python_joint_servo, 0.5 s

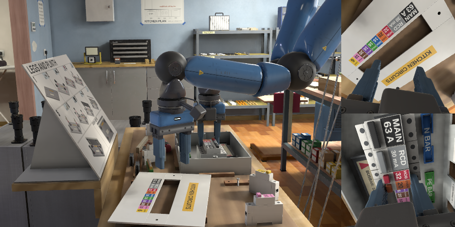R joints -31 17 84 0 -101 -59, 473 20 74, 0 0 -100, 100 0 0, 41. L joints 11 31 69 0 -100 -73, 607 321 114, 0 0 -100, -88 -47 0, 59. Torso joints 806. Base. Camera 652 1203 414, -5 -98 -20, -100 5 -1
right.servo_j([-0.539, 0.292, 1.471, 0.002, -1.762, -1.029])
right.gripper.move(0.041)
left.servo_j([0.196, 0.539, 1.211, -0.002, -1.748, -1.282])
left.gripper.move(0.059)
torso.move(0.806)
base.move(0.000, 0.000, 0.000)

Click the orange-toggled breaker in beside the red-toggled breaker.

right.servo_j([-0.539, 0.288, 1.475, 0.001, -1.760, -1.029])
right.gripper.move(0.052)
left.servo_j([0.196, 0.540, 1.208, -0.002, -1.746, -1.282])
